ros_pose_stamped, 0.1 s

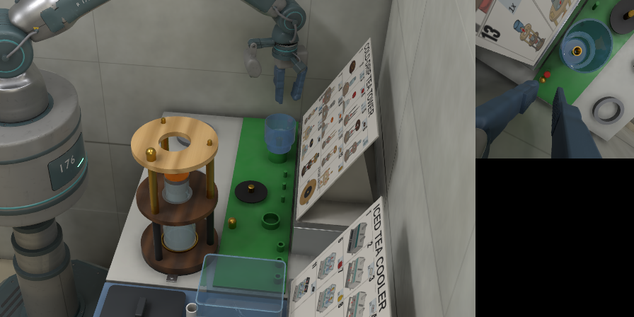R 559 449 145, 0 -3 -100, -80 -60 2, 29. Base. Camera 1070 -1076 1213, -30 72 -63, 92 40 2
pose: {position: {x: 0.5592, y: 0.4487, z: 0.1446}, orientation: {x: 0.894, y: -0.449, z: 0.008, w: 0.013}}
gripper: {position: 0.0291}
base: {forward: 0.0000, left: 0.0000, turn_left: 0.000}

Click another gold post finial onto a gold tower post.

pose: {position: {x: 0.5627, y: 0.4702, z: 0.0987}, orientation: {x: 0.897, y: -0.441, z: 0.003, w: 0.006}}
base: {forward: 0.0000, left: 0.0001, turn_left: 0.000}
